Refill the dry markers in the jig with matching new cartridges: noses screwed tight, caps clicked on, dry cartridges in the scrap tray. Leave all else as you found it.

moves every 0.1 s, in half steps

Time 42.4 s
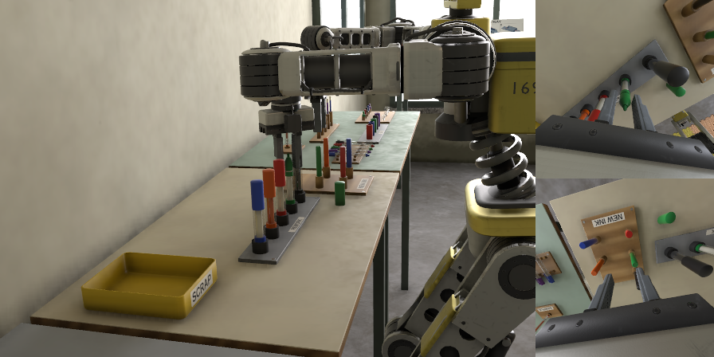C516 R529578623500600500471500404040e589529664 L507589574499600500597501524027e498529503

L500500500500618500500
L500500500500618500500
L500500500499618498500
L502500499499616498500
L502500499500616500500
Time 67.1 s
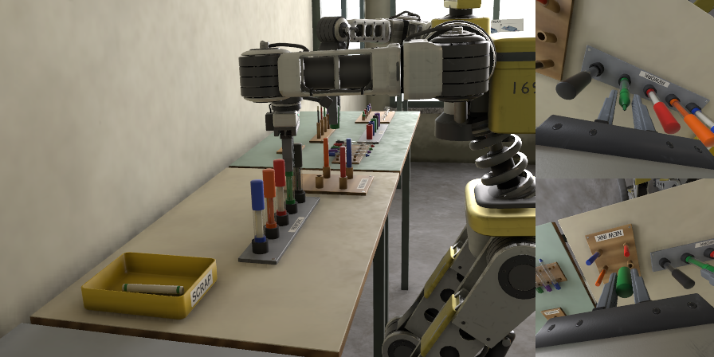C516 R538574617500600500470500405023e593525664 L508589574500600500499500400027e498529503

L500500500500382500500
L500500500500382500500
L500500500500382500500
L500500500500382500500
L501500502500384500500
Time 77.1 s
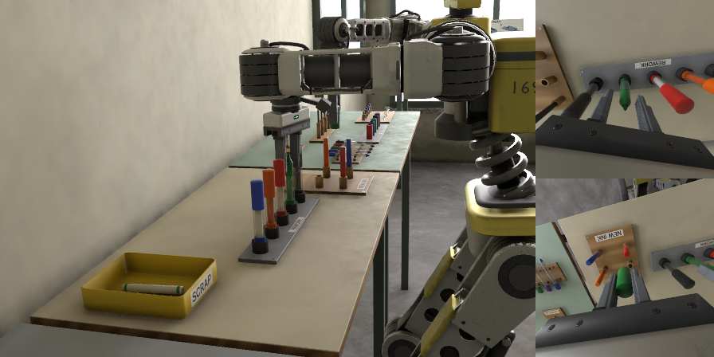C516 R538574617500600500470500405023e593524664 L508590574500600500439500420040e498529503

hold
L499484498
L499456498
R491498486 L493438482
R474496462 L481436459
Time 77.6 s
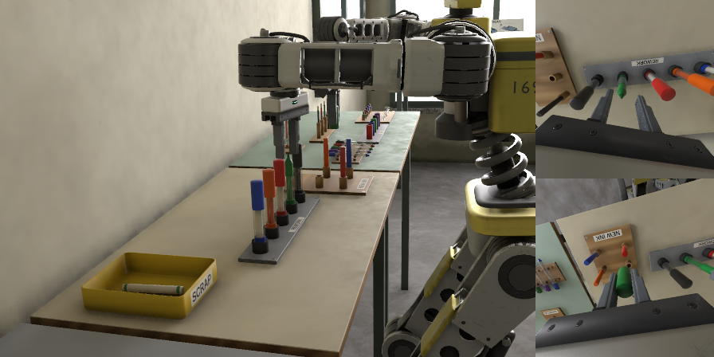C516 R537573615500600500470500405023e591524664 L507580572500600500439500421040e498525502

R454492439 L468452433
R442490421 L457474414
R437490409e385480455 L453490403
R435490406 L452494399
R434490409 L452496399
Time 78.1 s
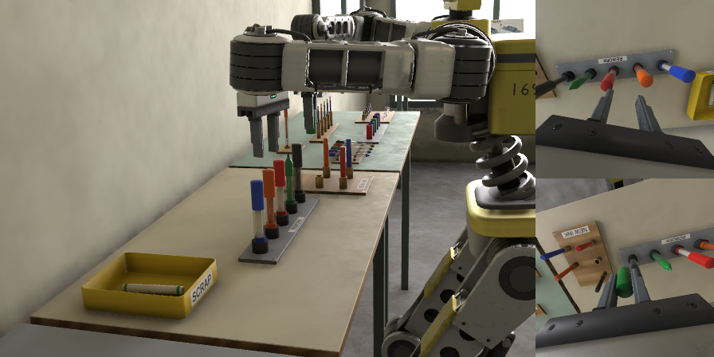C516 R520571592500600500470500405023e563520654 L495574547500600500439500420040e496522478

R436494410 L452498399
R442510418 L452500399e521498407
R454530432 L452498399
R469556456 L455498405
R485578482 L460500414
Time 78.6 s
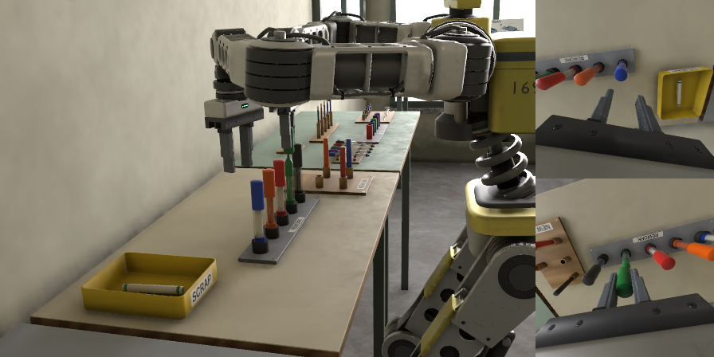C516 R508579574500600500470500405023e543522638 L482574520500600500439500421040e502523453

R496576495 L466498432
R500554500 L476498452500500500500
R500534500 L486500470
R501524502
R500520500
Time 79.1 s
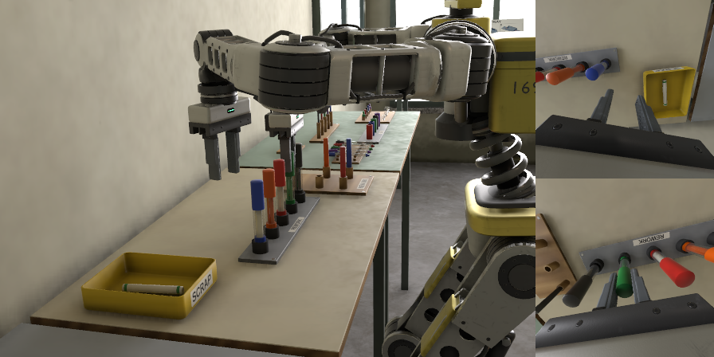C516 R508590574500600500470500405023e542529637 L477573511500600500439500421040e506524444

R500528500
R500524500
R500512500
R501506502
hold
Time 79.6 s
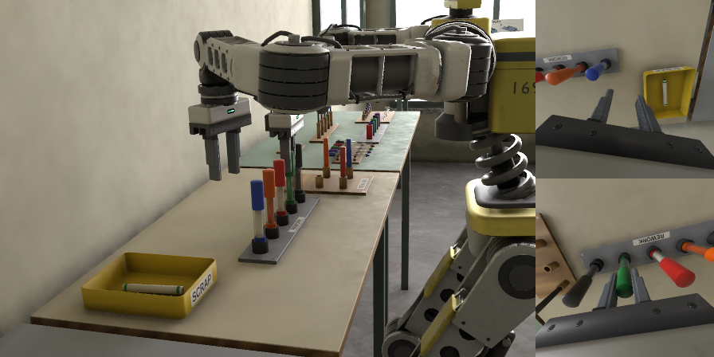C516 R508590574500600500470500405023e542529637 L477573511500600500439500421040e506524445

R500506500
hold
hold
R500500500
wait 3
R500500500500500500525
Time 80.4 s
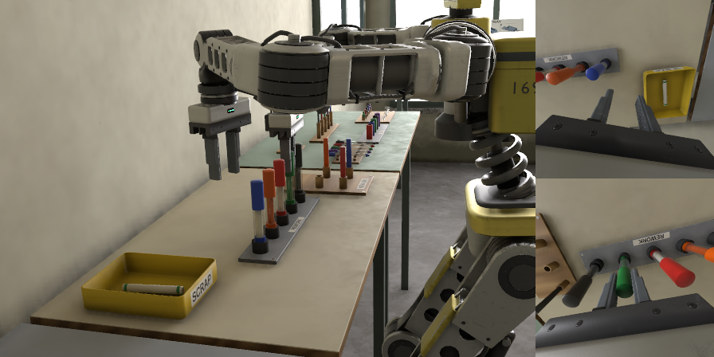C516 R508590574500600500470500405025e542529637 L477573511500600500439500421040e506524445

hold
hold
hold
R500490500
R499466498
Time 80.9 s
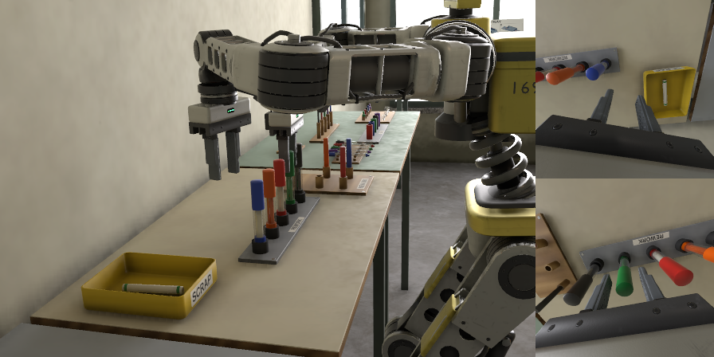C516 R508588574500600500470500405048e542529637 L477573511500600500439500421040e506524445

R498440494502500499500
R496422485
R491422471
R486446455
R483484442
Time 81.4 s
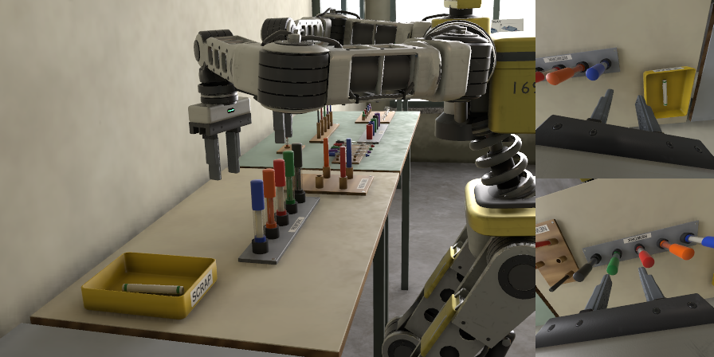C516 R505571566500600500470500404048e539520632 L477573511500600500439500421040e506524445

R482526437
R484556446
R489572468
R494570487
R499554496
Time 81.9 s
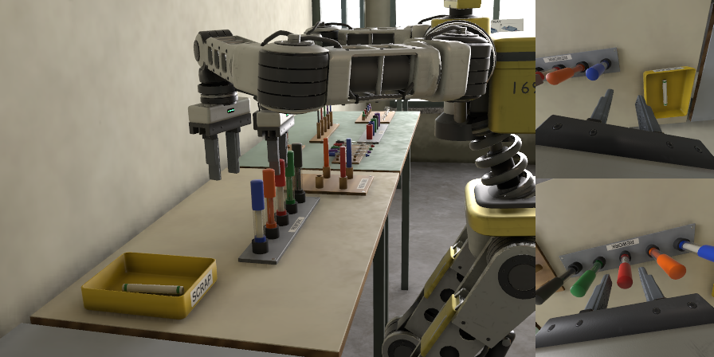C516 R502587557501600501470501405048e532527622 L477573511500600500439500421040e506524445

R500536500
R500516500
hold
R500500500
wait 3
R503498500498500501460
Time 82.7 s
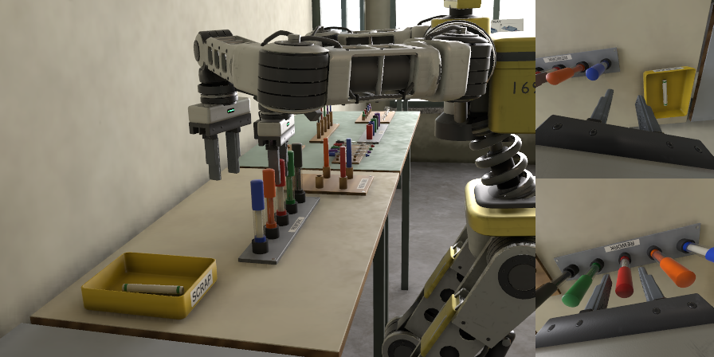C516 R502590556500600500470501405048e532529621 L477573511500600500439500421040e506524445

R503498500498500501460
R500500500500500500460
R498500501500500500490
R498498501500504500490
R498490501500510500490
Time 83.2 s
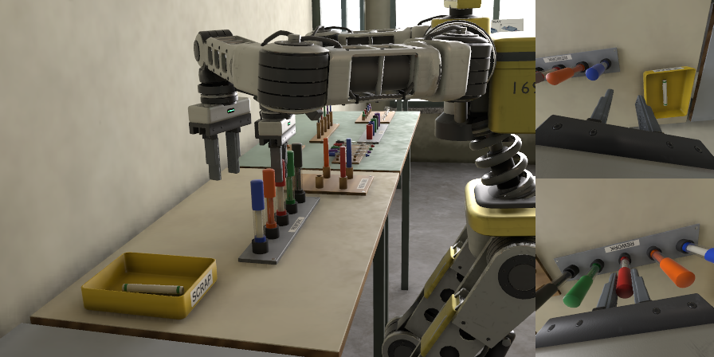C516 R502590556500600500470500405023e533529622 L477573511500600500439500421040e506524445

R498480501500518500500
R498470501500524500500
R500470500500524500500
R500478500500522500500
R500482500500518500500
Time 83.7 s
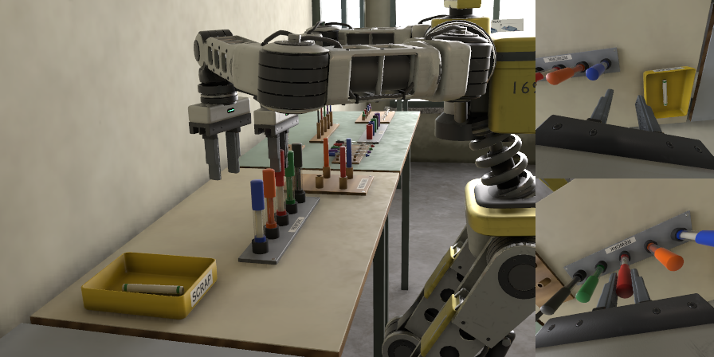C516 R502584556500600500452500412023e533526622 L477573511500600500439500421040e506524445

R500490500
hold
R500500500500500500500
hold
R500490500
R501462502500496500500
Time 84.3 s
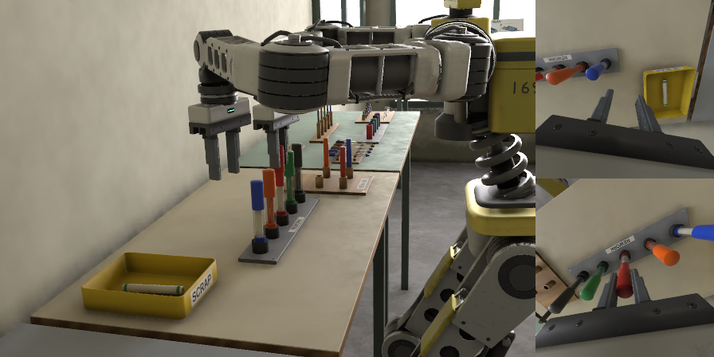C516 R502582557500600500449500414023e533525622 L477573511500600500439500421040e506524445

R513444510500494500500
R535450526500494500500
R556472542500492500500e530480548 L506500511
R573500559502492499500e544494568 L522500539
R585524567502490499500e554510577 L536500569
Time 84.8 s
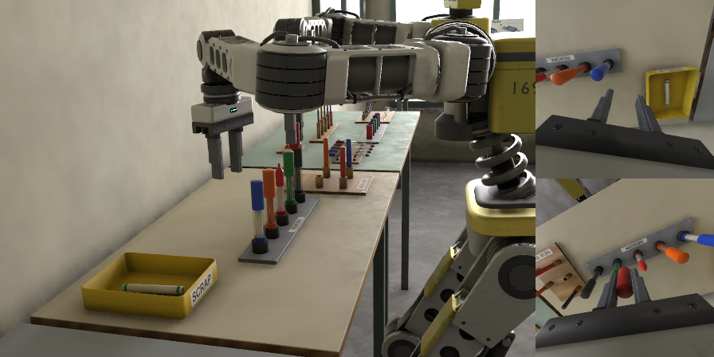C516 R513572565499600500454500411023e539520633 L479573514500600500439500421040e505524447

R588540568499490498500 L548502592
R582552564499490498500 L556504604
R577564561502490499500 L557504606
R570576553502490499500 L556506604
R557590544500490500500 L555514603
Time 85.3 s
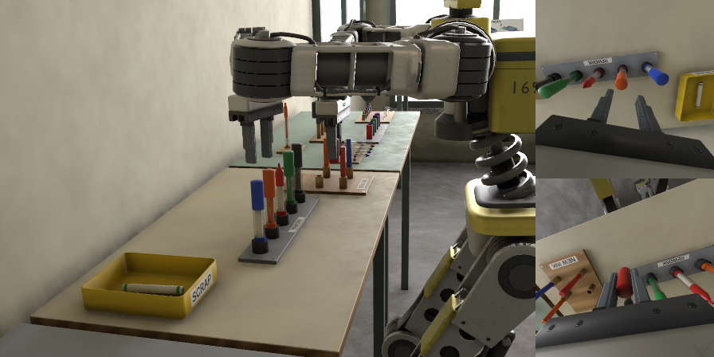C516 R535588582500600500463500407023e557529651 L494574542500600500439500421040e497523470

R543598532500490500500 L549530590
R527598519500490500500 L534552563
R513586510500492500500e510534499 L518562534
R504560505e502522496 L509556514e500522516
R500534500 L503540503
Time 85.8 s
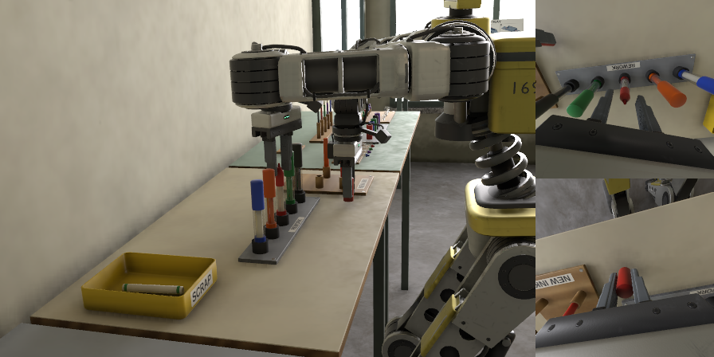C516 R542611587500600500470500405023e564540654 L502587557500600500439500420040e495529485

R500514500 L499518498
R500504500 L499504498
hold
R500502500
R500500500
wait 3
R500500500500500500525 L500500500500500500460
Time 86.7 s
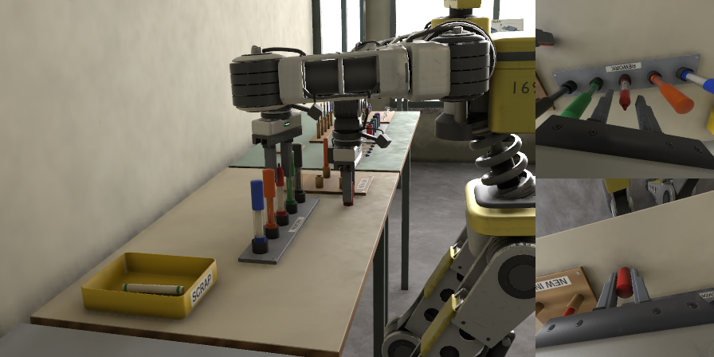C516 R542613587500600500470500405023e564541654 L502589557500600500439500421040e495530485

hold
hold
hold
R500492500500500500492 L500500500500490500500
R498464501 L500500500500452500500
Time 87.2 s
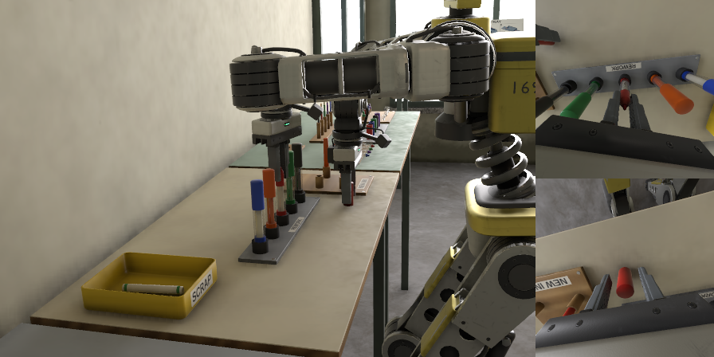C516 R542612587500600500470500405046e564541654 L502589557500600500442500419017e495530485

R499432506 L500500500500412500500
R500404516 L500500500500394500500
R501392526 L500500500500392500500
R502396546 L500500500499392498500
R501414564 L501500502499392498500
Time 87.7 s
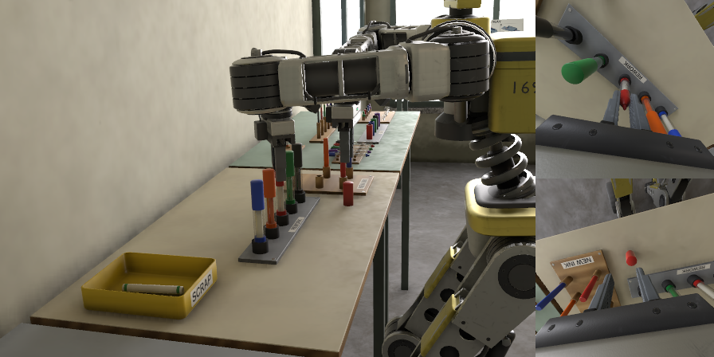C516 R542588594499600500470500405040e572528659 L502589556500600500530500405017e495531485

R501442582 L501500502500392500500
R502474590 L501500502500392500500
R500516572 L501500502500392500500
R500548547 L501500502500392500500
R501554523 L501500502500392500500e500494503
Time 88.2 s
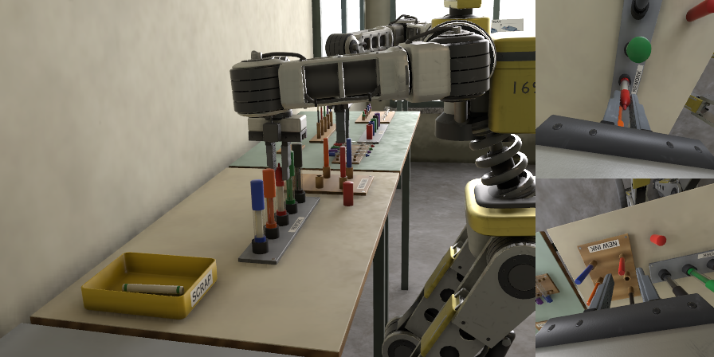C516 R542583612500600499470499405040e593527664 L502589557500600500594500466017e495532485

R501542507e500506500 L501500502500392500500
R500522500 L500500503500392500500
L500500503502392499500
L500500503502392499500
L500500503500392500500
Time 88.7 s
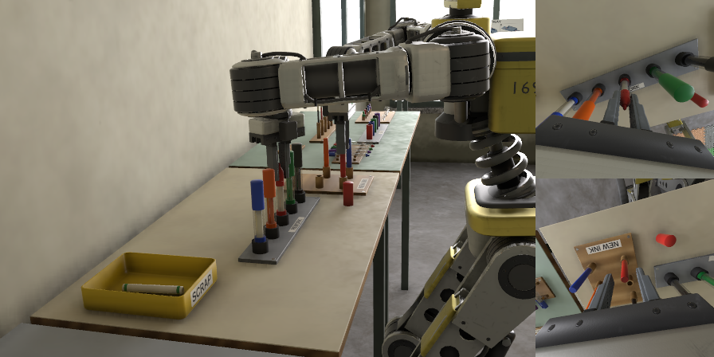C516 R542590613500600500470500405040e593528664 L502589557500600500571500570017e495532485

L500500503500392500500
L500500503500392500500
L500500503500392500500
L498500501500392500500
L498500501501392502500
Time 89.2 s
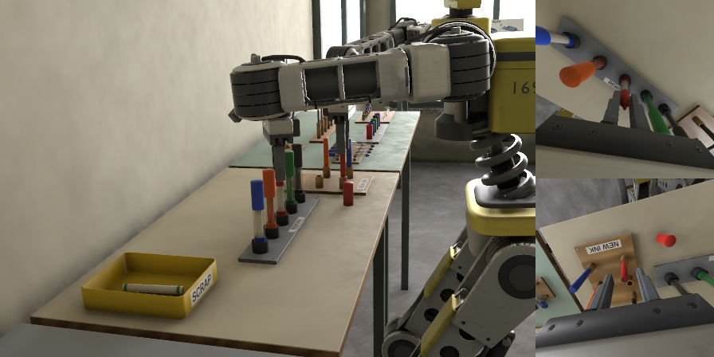C516 R542590613500600500470500405040e593528664 L502589556500600499477501597017e495533485

L498500501501400502500
L498500501500434500500
L498500501502470499510
L498500501501496502500
L498500501501522502500
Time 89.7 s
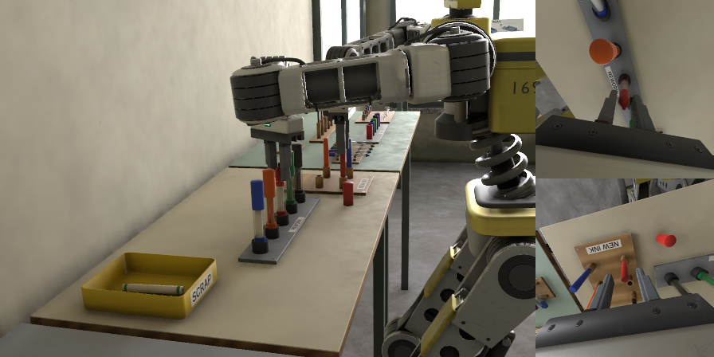C516 R542590613500600500470500405040e593528664 L502589557500600500433500574027e495534485

L501500502500564500500
L500500500500600500500
L500500500500614500500
L500500500500616500500
L500500500500618500500
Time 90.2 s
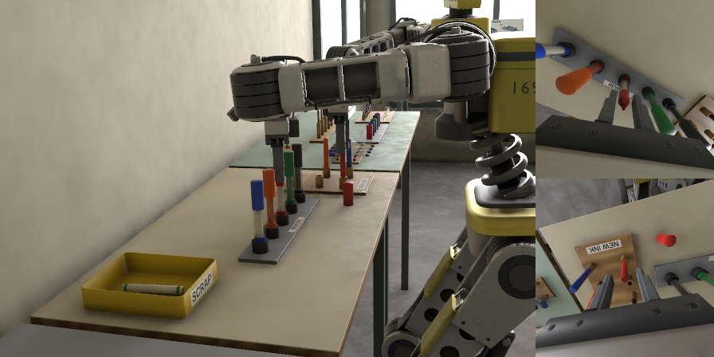C516 R542590613500600500470500405040e593528664 L502589557500600500513500599027e495533485

L500500500500618500500
L500500500500618500500
L500500500500616500500
L500500500500616500500
L503500500502618499500
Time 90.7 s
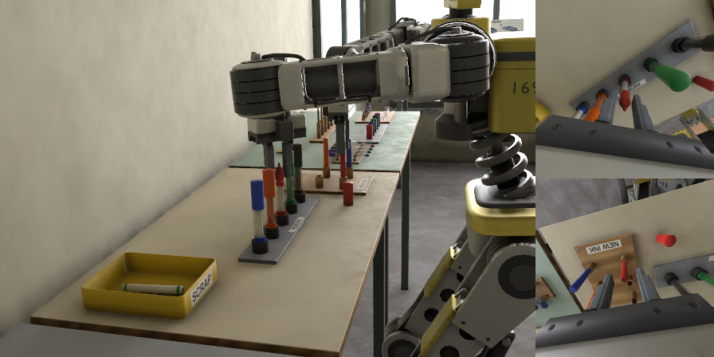C516 R542590613500600500470500405040e593528664 L502589557500600500594500533027e495532485

L503500500502618499500
L500500500500618500500
L499500498500618500500
L500500500500616500500e500490503
L500500500500616500500
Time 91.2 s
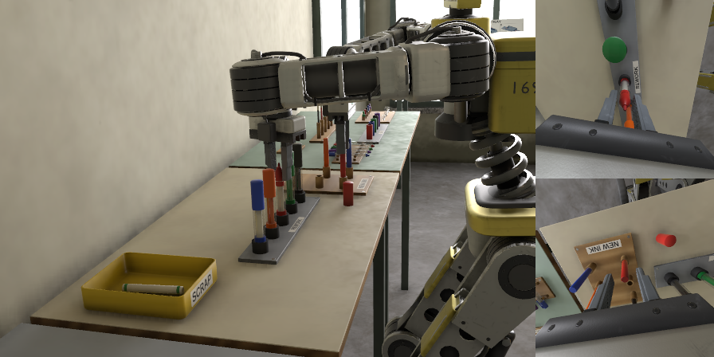C516 R542590613500600500470500405040e593528664 L502589557500600500571500430027e495531485

L500500500500618500500
L499500498500618500500
L499500498500616500500
L500500500500616500500
L500500500500608500500
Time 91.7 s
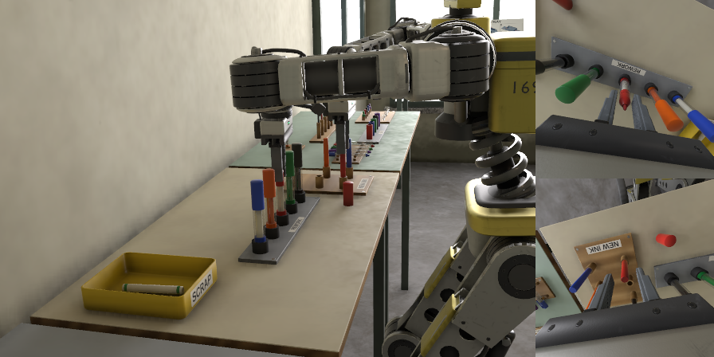C516 R542590613500600500470500405040e593528664 L502589557500600500469500405027e495530485

L500500500500572500500
L500500500500532500473
L500500500500504500500
L500500500500478500500
L500500500500436500500
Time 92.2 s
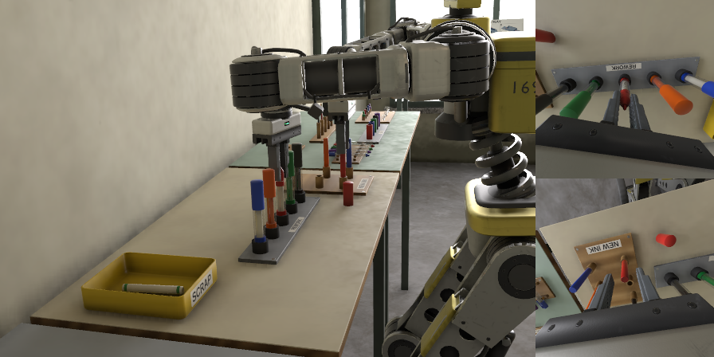C516 R542590613500600500470500405040e593528664 L502589557500600500445500416017e495530485

L500500500500402500500
L501500502500386500500
L501500502500382500500
L501500502500382500500e500498500
L501500502500384500500
